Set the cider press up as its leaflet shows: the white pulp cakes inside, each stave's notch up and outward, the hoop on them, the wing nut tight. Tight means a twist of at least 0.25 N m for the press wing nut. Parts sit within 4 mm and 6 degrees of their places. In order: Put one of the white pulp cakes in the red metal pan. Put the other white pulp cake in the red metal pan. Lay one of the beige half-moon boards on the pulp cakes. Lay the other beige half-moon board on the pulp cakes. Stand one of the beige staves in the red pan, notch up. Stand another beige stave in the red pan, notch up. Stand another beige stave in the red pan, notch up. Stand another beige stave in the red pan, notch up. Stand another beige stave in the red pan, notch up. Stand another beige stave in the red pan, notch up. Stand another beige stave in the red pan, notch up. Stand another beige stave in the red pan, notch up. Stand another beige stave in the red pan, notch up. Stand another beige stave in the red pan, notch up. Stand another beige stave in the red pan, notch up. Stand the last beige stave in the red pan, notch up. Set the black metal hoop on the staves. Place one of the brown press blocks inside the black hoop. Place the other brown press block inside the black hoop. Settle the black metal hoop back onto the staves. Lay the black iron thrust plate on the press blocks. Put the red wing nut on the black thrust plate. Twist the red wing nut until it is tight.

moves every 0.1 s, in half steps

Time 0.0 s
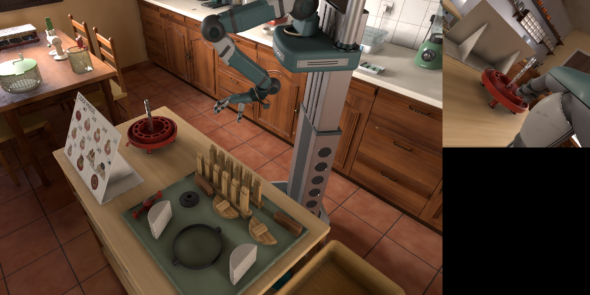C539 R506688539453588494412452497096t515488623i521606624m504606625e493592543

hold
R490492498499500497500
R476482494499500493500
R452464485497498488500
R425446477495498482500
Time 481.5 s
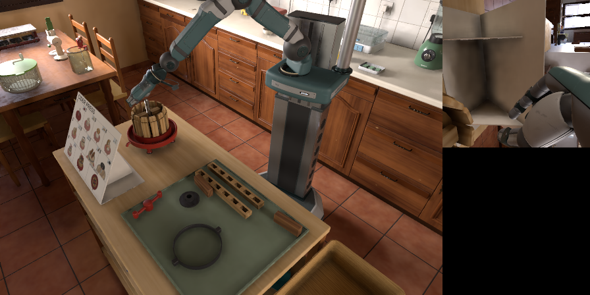C539 R408660525446575538444501417011t515529625i515566626m506543577e518564548

Rt500464500i503533500m497538547
Rt501469497i505530497m497559537
Rt501480496i506519496m500552517
hold
Rm501510499
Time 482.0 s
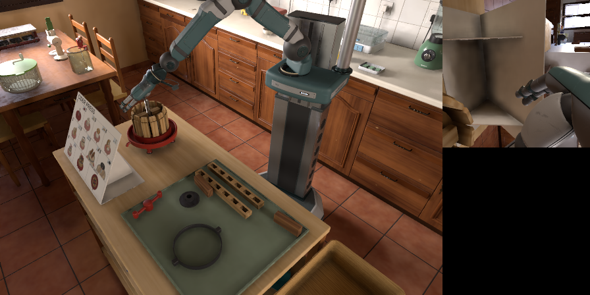C539 R408660525446575538444501417096t516490624i521603625m504603625e518564549

Ri500503499
hold
hold
R504500490500498500500t500508501i500496500m500495500
R510500474500496500500t500517501i500488500m500488500
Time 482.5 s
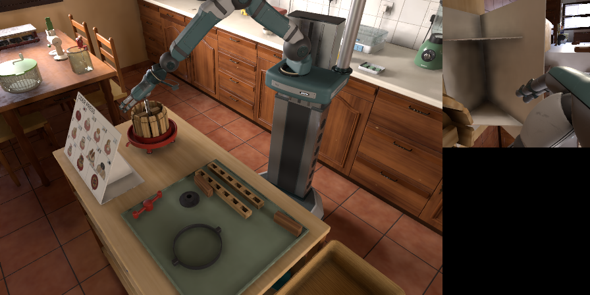C539 R408660525445575538444501417096t516489623i521604625m504606625e518564548

R524500444500490500500i500489500m500488500
R540500414500484500500t499512500i500492499m500488500
R552500394500480500500t499513500i500491499m500488500
R562500384500478500500t500515500i500488500m500488500
R568500382500478500500t500513500i500488500m500488500
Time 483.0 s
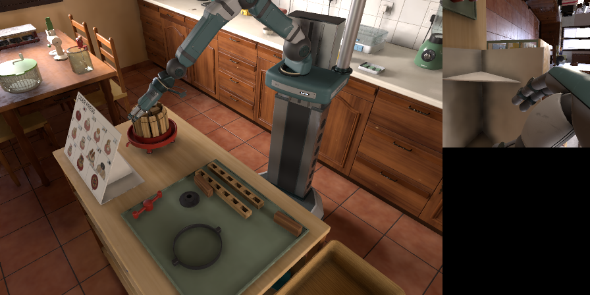C539 R419660501440575529457501410056t515514624i521584625m504585625e523562540

R574500382500478500500t500510500i500488500m500488500
R580500386500478500500t500509500i500488500m500488500
R584500390500478500500t500508500i500488500m500488500
R588500394500478500500t500499500i500499500m500499500
R592500398500478500500t501504499i500497499m500498499
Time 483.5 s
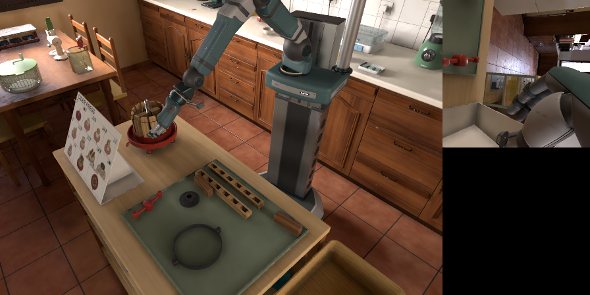C539 R440660471435575515478501402027t515526624i521568625m504568625e531559530

R596502404500478500500t500503500i500495500m500495500
R596504408500478500500i500496500m500496500
R590518410500478498500t500503500i500497500m500496500
R584534412500480498500t500503500i500498500m500499500
R574556414498482500500t500499500i501500500m500501500
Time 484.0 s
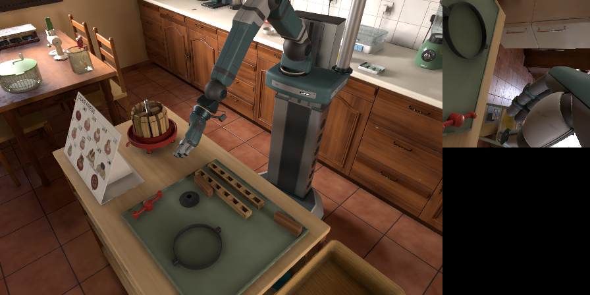C539 R464664446434575502498501400019t515530624i521564625m504564625e539560520

R568572416498482500500t500503499i500498499m500499500
R566580416500482500500t499500500i500499500
R566580418500482500500i500500501
R570582420500484500500t500499500
R574582422498484500500
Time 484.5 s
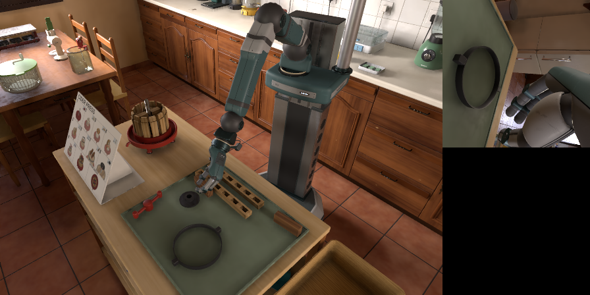C539 R482685423434575491515501401018t515530624i521563626m504564625e540575504

R572578428498484500500
R568570436500486500500i500500499
R554554452500488500500
R538534468498492500500
R520516484
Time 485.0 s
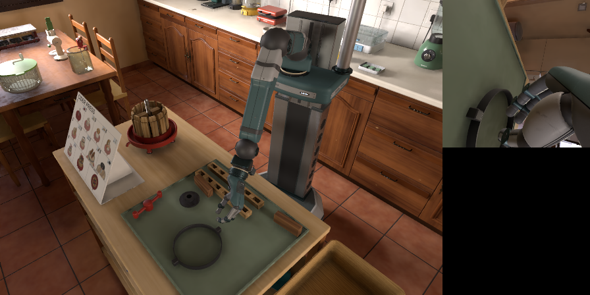C539 R497701408436575483526501403018t515530624i521563625m504563625e545590493

hold
hold
hold
B504500499
B516500498
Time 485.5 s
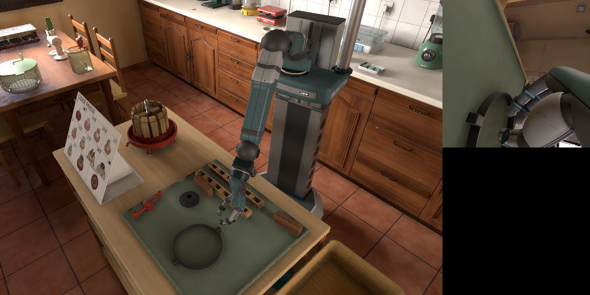C539 R496701408436575483526500403018t515530624i521563625m504563625e544590492

R498502498 B532500496
B544500496
B549500495
B545500495
B534500496
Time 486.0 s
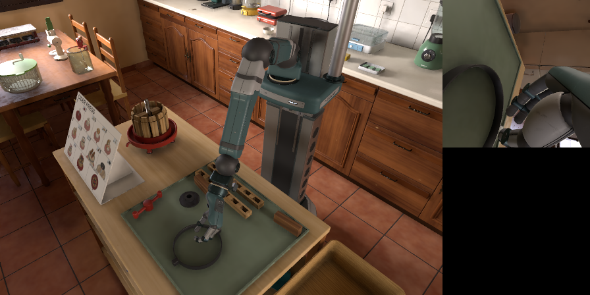C539 R477702391436575485524501403018t515530624i521563625m504563625e528590476

B519500498
hold
hold
hold
hold
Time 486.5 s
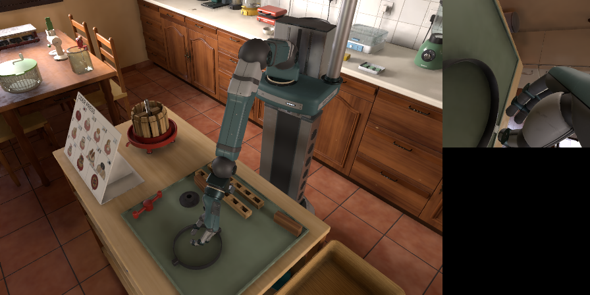C539 R476702389435575485524500403018t515530624i521563625m504563625e525590473

hold
hold
hold
hold
hold
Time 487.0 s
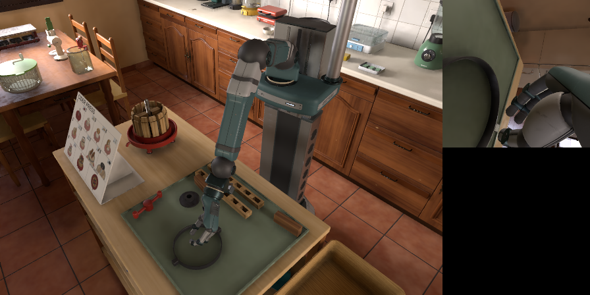C539 R475702389435575485523500403018t515530624i521563625m504563625e525590473

R496500494502506492500
R492502486503512482500
R485506476503522470500
R479508467503534458500
R475510461500546450500
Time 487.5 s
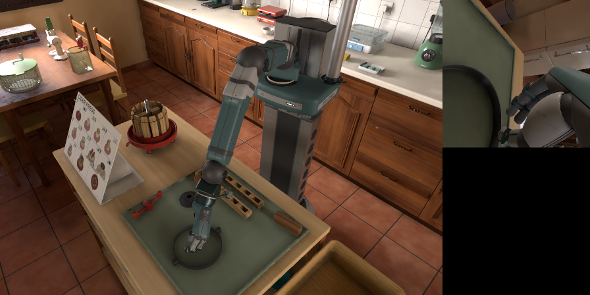C539 R472704384456590498502499400018t515530624i521563625m504563625e523595472

R473512459496554448500
R475512463490558450500
R477510467489556456500
R483506475489544468500
R488504484491530480500
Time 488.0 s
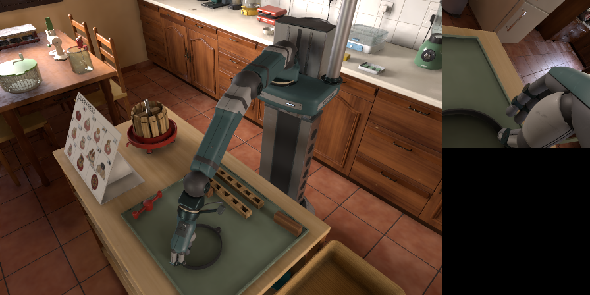C539 R468707375495600503456500410018t515530624i521563625m504563625e520614470

R494502494494514490500
R498500498498504498500
hold
hold
R498518500
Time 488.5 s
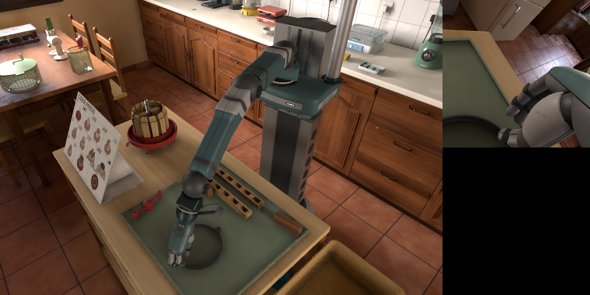C539 R468707375498600501452500412018t515530624i521563625m504563625e519617470

R498536500
R498542498
R498536498
R500522500
hold
